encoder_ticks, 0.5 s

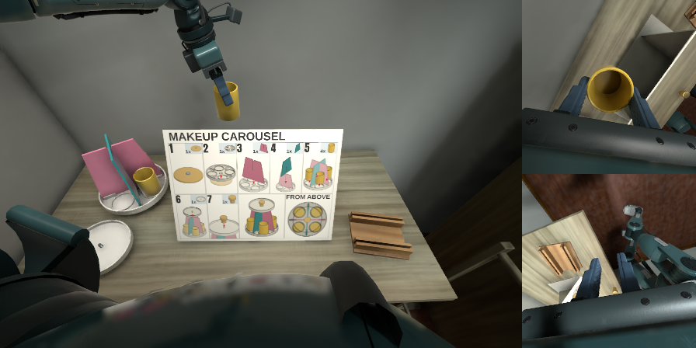R joints 104 93 -102 119 -75 90 -79, 317 -377 241, -7 25 -97, -97 -25 0, 25. L joints 121 47 -123 83 -62 69 -24, 554 274 313, 17 -21 -96, -78 -63 0, 57. Torso joints 459. Base. Head 19 48. Camera 104 26 585, 63 22 -74, 33 -95 0
3233,3110,888,3401,1194,3068,1153,25,3426,2582,643,2992,1343,2834,1776,57,459,0,0,2048,2264,2594

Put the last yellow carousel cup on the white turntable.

3234,3110,889,3401,1194,3069,1154,25,3592,2768,647,3150,1288,2978,1906,54,458,0,0,2048,2265,2594
